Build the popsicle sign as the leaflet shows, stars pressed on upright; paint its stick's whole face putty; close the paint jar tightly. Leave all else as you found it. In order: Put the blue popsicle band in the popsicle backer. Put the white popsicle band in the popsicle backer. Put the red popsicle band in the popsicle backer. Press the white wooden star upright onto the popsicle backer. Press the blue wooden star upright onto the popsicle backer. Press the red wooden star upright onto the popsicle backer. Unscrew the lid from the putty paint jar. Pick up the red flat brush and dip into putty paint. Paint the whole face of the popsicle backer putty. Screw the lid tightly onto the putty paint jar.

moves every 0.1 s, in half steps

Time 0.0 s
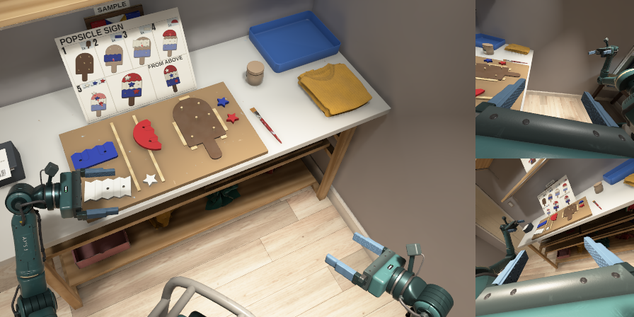C555 R574725343431526567572535560110e612783286 L436733382596519522524495403110e385781322

hold
R500496500 L500496500
R500484500e500484500 L500484500e500484500
R500468500e500468500 L500468500e500468500
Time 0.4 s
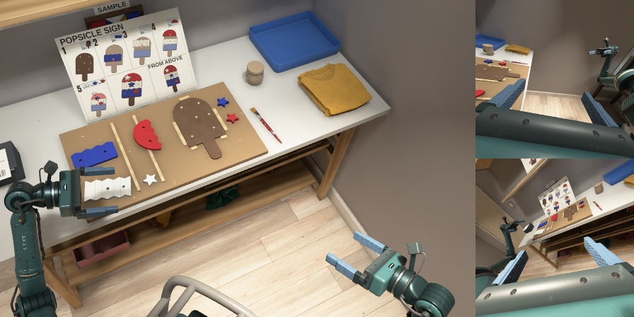C555 R574723343431526567572535560110e612781286 L436731383596519522524494403110e385779323

R500456500e500456500 L500456500e500456500
R500448500e505448502 L500448500e499450503
R500452500e503452501 L500452500e499454503
R500456500e500456500 L500456500e500456500
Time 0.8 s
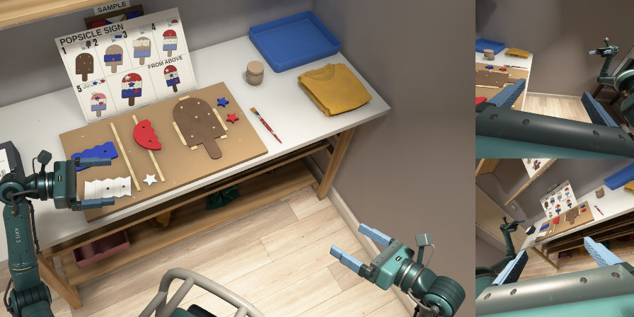C555 R574712343431526567572535560110e613771286 L436720383596519522524495403110e385769323

R500458500e500458500 L500458500e500458500
R500458500e500458500 L500458500e500458500
R500460500e500460500 L500458500e500460500
R500462500e498462501 L500460500e500462500
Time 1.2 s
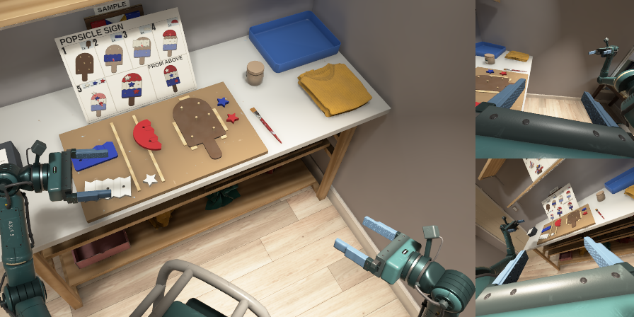C555 R574703343431526567572535560110e613762286 L436711383596519522524495403110e385760323

R500464500e497464499 L500464500e501464497
R500474500e492474498 L500476500e501470493
L500490500
L500498500
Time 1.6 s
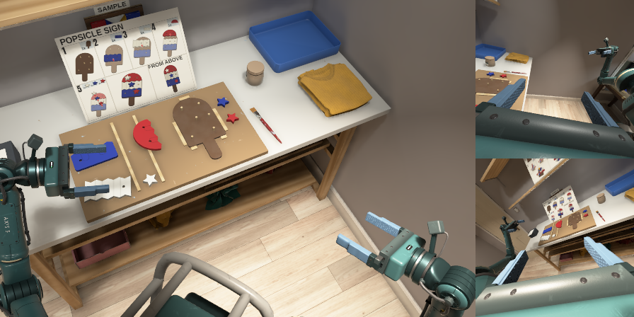C555 R574699343431526567572535560110e612756286 L436707382596519522524494403110e385754322

hold
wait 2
R500498500
R499500503
R498502505498500501500
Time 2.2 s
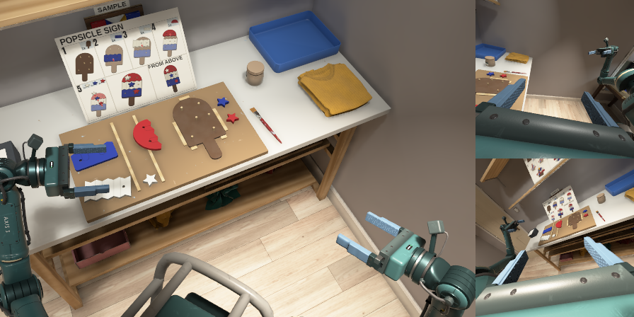C555 R574698343431526567572535560110e612756286 L436706383596519522524495403110e385754322

R495506512496500500500e499500507
R493510517493500499500e499498514
R490516524491500500500e498498517
R488520529488500500500e499500519
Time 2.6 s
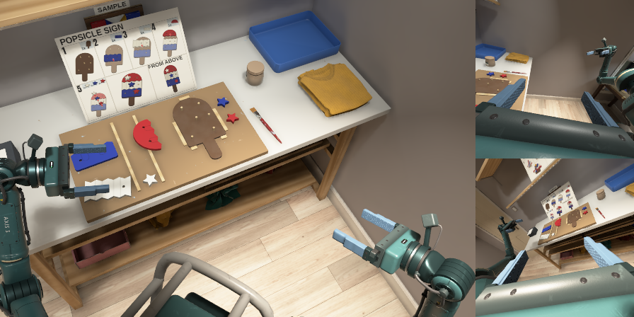C555 R573701347431530566572538558110e612756288 L436706383596519522524495403110e385754322

R484522534487502498500e498498522
R480526538486502496500e497496524
R476530540485502497500e496496527
R474532544482502496500e497496531
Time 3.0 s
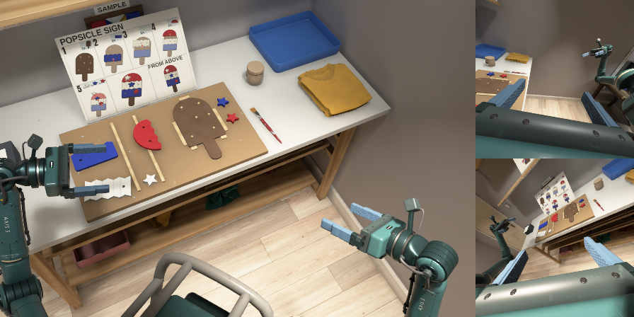C555 R569706355432538563573543553110e611755293 L436706382596519522524495403110e385754322

R470536546483502493500e496492534
R469540547482502492500e496492534
R467542543481504490500e496490534
R465544544482506487500e494488535
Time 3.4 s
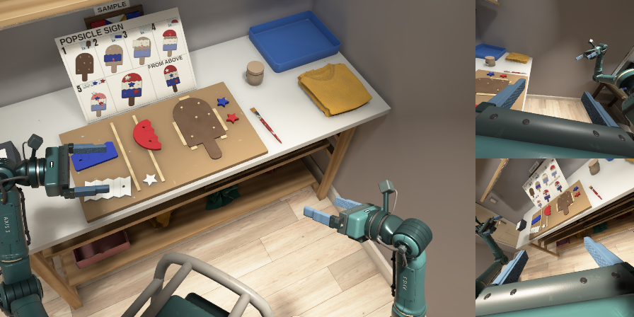C555 R562715365436550558577546545110e610754301 L436706383596519522524495403110e385754322

R464546542482506485500e494486535
R463548541482506485500e494486535
R465550537484506484500e492482536
R468550533485506481500e493484533
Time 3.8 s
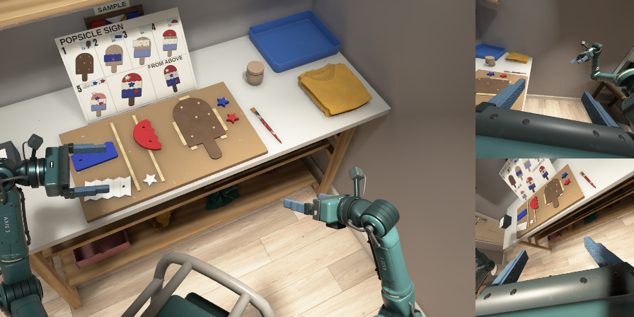C555 R554725374445565553584541536110e609750309 L436706383596519522524495403110e385754322

R472550531487508480500e494482531
R474548528489508479500e495480528
R479546525492508477500e495476528
R483544523493510479500e496480525
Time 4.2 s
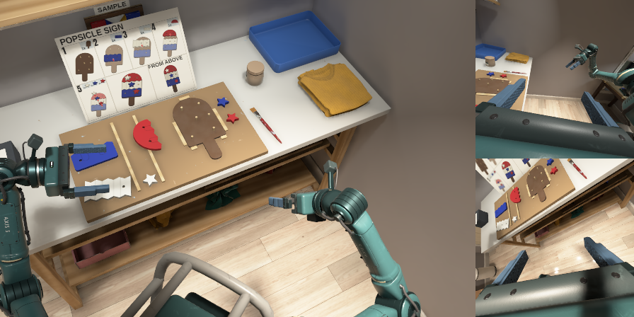C555 R548736381460577549592530527110e608746315 L436706383596519522524495403110e385754322

R488542520493510479500e496480523
R492538518495508478500e495480521
R494534515497508479500e498480517
R498532513499508482500e500482512
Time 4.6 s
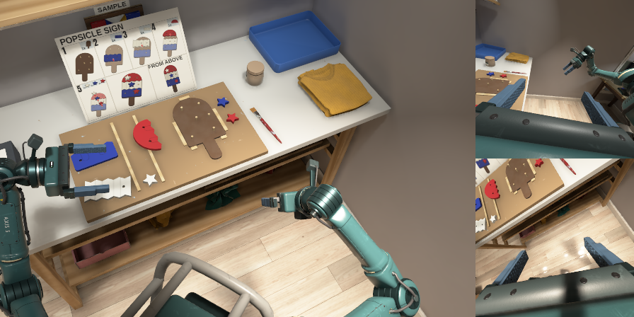C555 R546744385477584548597515520110e607741320 L436706383596519522524495403110e385754322

R501526511500506484500e500484509
R503522510499506485500e496486514
R502518508500506487500e499490510
R502514508501504490500e498488508
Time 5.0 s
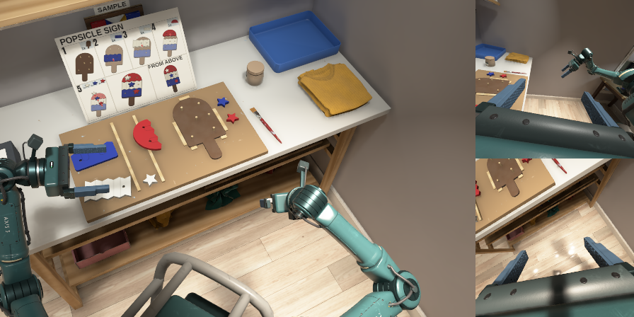C555 R547749387489587549599504515110e606738322 L436706383596519522524495403110e385754322

R503510505501502493500e500492504
R504508503500502496500e499496503
Re500498500
hold
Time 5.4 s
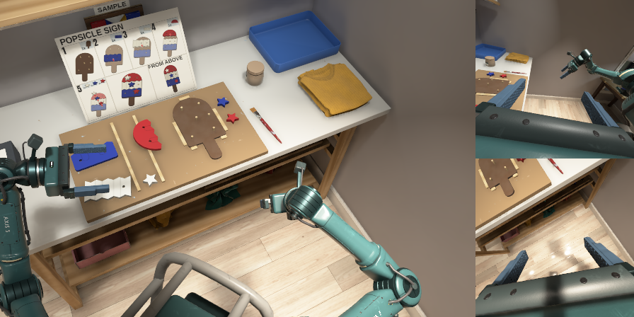C555 R547751388493587549599500513110e606737323 L436706383596519522524495403110e385754322

hold
L494528494492486511500
L486558487481470524500
L474586478472456536500
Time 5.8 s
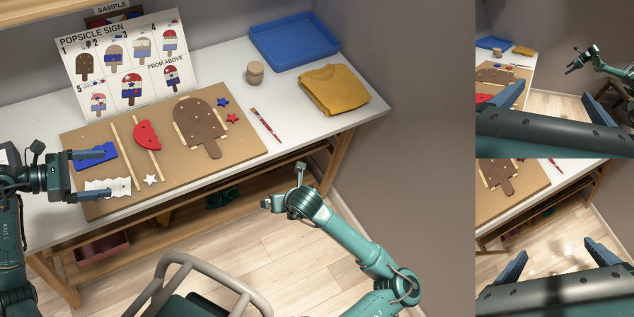C555 R547751388493587549599500513110e606737323 L435712381591529531535491407110e381755317

L469606472467448543500e444502421
L465616469464442547500
L464616467464442547500
L462616464461442546500
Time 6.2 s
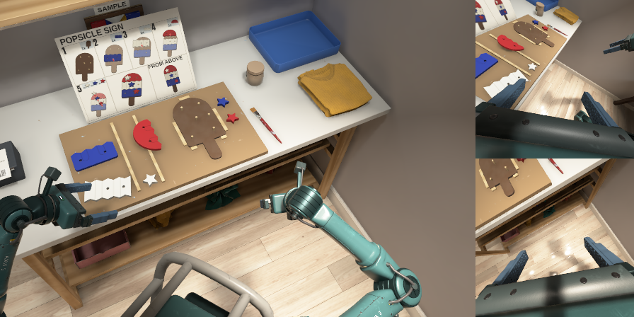C555 R547751388493587549599500513110e606737323 L428737375557565550573488433110e369753301

L463606465464446542500e480478479
L469582472472456536500e492490498
L479554477481468524500
L489528488489484513500
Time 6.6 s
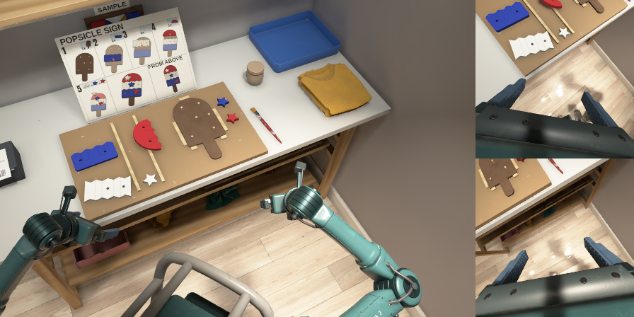C555 R547751388493587549599500513110e606737323 L421755368521586547593499462110e366750298

hold
L500502500
L500500500500500500500
hold
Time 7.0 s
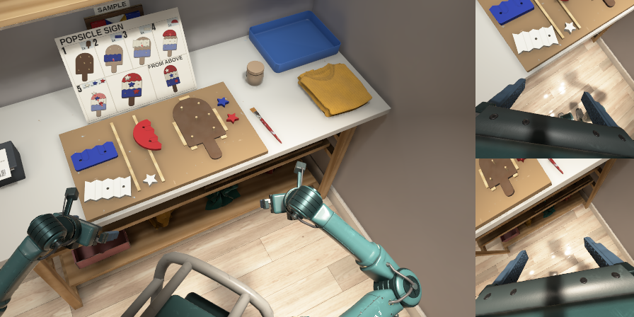C555 R547751388493587549599500513110e606737323 L421756368518587546593500464110e366750299

hold
B501499501
B503496503
B505493504
B508490506
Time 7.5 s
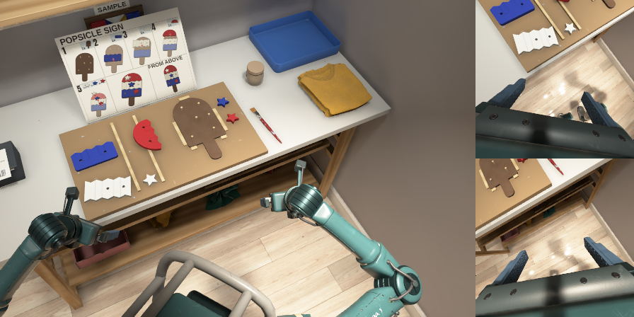C555 R548751390493587549599500514110e607737325 L421756368518587546594500465110e367750299

B510488508
B512485510
B514483511
B516480513
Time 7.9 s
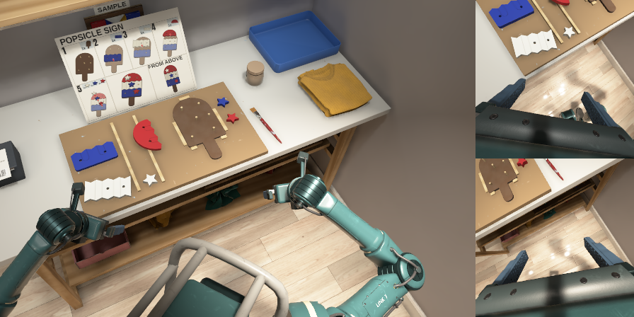C555 R550751396491587549599500517110e611737334 L424756372516587547595500468110e372750301

B518478515
B520476516
B522474518
B523471519
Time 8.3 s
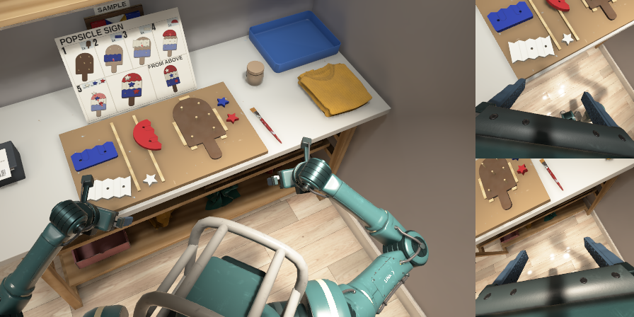C555 R553751409489587549598500522110e617737349 L429756378514587548596500472110e380750305

B525469520
B527468521
B528467523
B529465524
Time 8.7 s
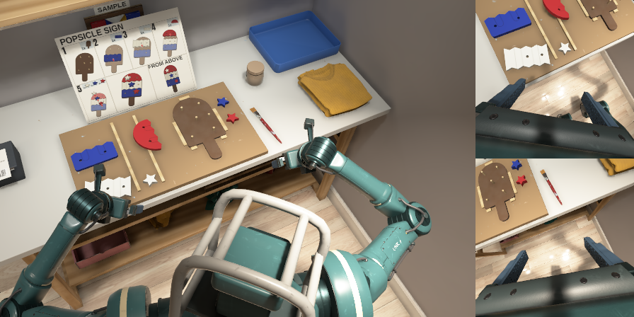C555 R557751425486587548596500528110e625737369 L434756386511587548598500478110e391750310

B529464524
R500500500 B531463525
B531462525
B532461526
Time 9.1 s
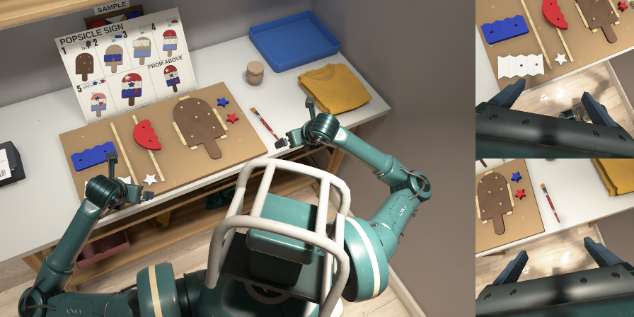C555 R559751444482587546594500535110e631737394 L441756396507587549599500486110e403750317

B532461526
B533461526
B533461526
B533461527
